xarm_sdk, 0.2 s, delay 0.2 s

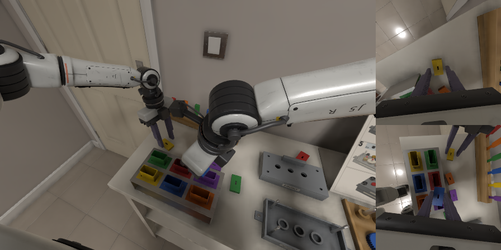R 380 61 130, 22 19 -96, 90 -42 12, 31. L 516 224 35, -7 -16 -98, 91 -42 1, 46. Base. Camera 149 24 504, 70 21 -69, 28 -96 0
right.set_servo_cartesian([379.8, 61.3, 130.4, 172.6, -15.1, 67.0])
right.set_gripper_position(206)
left.set_servo_cartesian([515.9, 224.1, 34.7, 179.5, 10.2, 65.1])
left.set_gripper_position(305)
base.move(0.0, 0.0, 0.0)

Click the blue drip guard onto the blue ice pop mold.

right.set_servo_cartesian([330.5, 116.3, 119.2, 170.7, -14.5, 84.9])
right.set_gripper_position(147)
left.set_servo_cartesian([515.6, 223.8, 34.4, 179.5, 10.3, 65.1])
base.move(0.2, 0.0, 0.0)
